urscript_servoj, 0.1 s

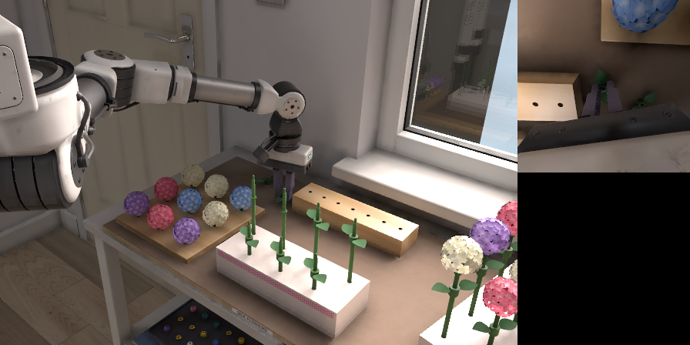R joints -59 87 105 79 90 76 -48, 792 206 779, 0 1 -100, -47 88 1, 13. Torso joints 638. Base. Camera 120 -595 1408, 53 70 -48, 80 -60 0
servoj([-1.0317, 1.5263, 1.8245, 1.3802, 1.5758, 1.3187, -0.8432])
rq_move(224)
set_torso([0.638])
set_base([0.000, 0.000, 0.0000])

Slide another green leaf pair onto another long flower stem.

servoj([-1.0519, 1.5667, 1.8011, 1.4418, 1.5536, 1.3475, -0.9072])
rq_move(234)
